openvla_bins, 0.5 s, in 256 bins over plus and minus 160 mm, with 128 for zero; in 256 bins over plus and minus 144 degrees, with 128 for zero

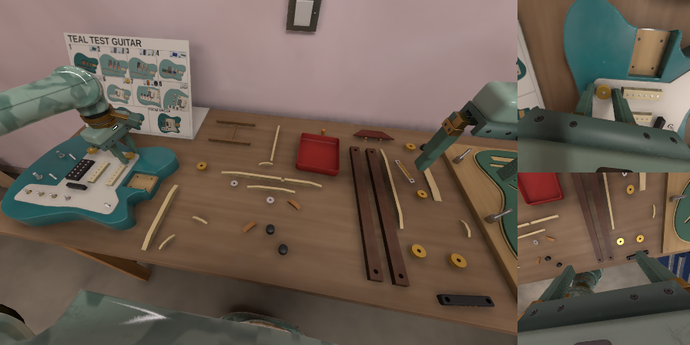R 317 -9 310, 0 62 79, 98 14 -11, 110. L -383 -53 596, 0 62 79, -32 75 -58, 32. Base. Head 10 52. Camera 1359, 0 -62 -79

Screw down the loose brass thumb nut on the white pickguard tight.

128 128 128 128 128 128 255 128 128 128 128 94 84 75 128 128 128 128 128
